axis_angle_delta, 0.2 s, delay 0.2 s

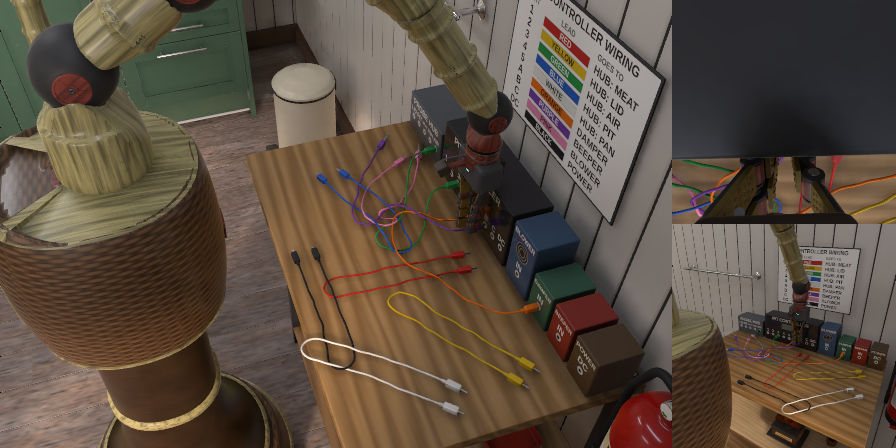R 699 -56 60, -2 0 -100, 2 -100 0, 12. Base. Camera 160 -952 1088, 19 68 -71, 96 -29 -3

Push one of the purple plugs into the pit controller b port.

position: 1.6 0.0 0.0; rotation: -0.07 -1.00 0.00 0.6; gripper: 0.0
